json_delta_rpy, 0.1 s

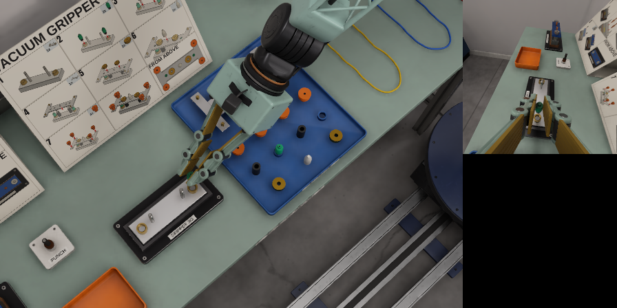R 898 -418 138, 70 -1 -71, -1 -100 0, 16. Base. Camera 1113 -64 1301, -24 -27 -93, -75 66 0

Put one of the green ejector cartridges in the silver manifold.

{"arm": {"position": {"x": 0.5, "y": -0.5, "z": -10.6}, "grip": 0.00}}
